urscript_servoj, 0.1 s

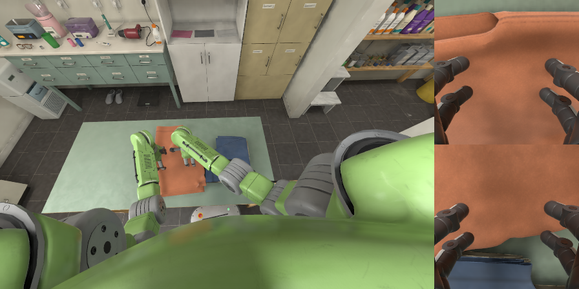R joints -37 2 48 34 31 -100 72, 447 77 55, 0 0 -100, 100 -8 0, 78, tips 18 -47 146, 18 47 146, -18 47 146, -18 -47 147. L joints 8 -12 39 65 143 113 -50, 461 249 55, 0 0 -100, 100 -8 0, 78, tips 18 47 147, 18 -47 147, -18 -47 147, -18 47 147. Torso joints 841. Base. Head -12 63. Camera 95 -11 867, 44 -9 -89, -20 -98 0
servoj([-0.6435, 0.0321, 0.8310, 0.5956, 0.5406, -1.7525, 1.2653]) # right
rq_move(98) # right
set_thumb([0.018, -0.047, 0.146]) # right
set_index([0.018, 0.047, 0.146]) # right
set_middle([-0.018, 0.047, 0.146]) # right
set_ring([-0.018, -0.047, 0.147]) # right
servoj([0.1341, -0.2044, 0.6850, 1.1354, 2.4975, 1.9707, -0.8645]) # left
rq_move(97) # left
set_thumb([0.018, 0.047, 0.147]) # left
set_index([0.018, -0.047, 0.147]) # left
set_middle([-0.018, -0.047, 0.147]) # left
set_ring([-0.018, 0.047, 0.147]) # left
set_torso([0.841])
set_base([0.000, 0.000, 0.0000])
set_head([-0.2018, 1.0980])

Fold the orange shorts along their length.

servoj([-0.6438, 0.0527, 0.7921, 0.5834, 0.5219, -1.7104, 1.2466]) # right
rq_move(97) # right
servoj([0.1342, -0.1900, 0.6548, 1.1229, 2.5194, 1.9284, -0.8427]) # left
rq_move(96) # left
set_thumb([0.018, 0.048, 0.147]) # left
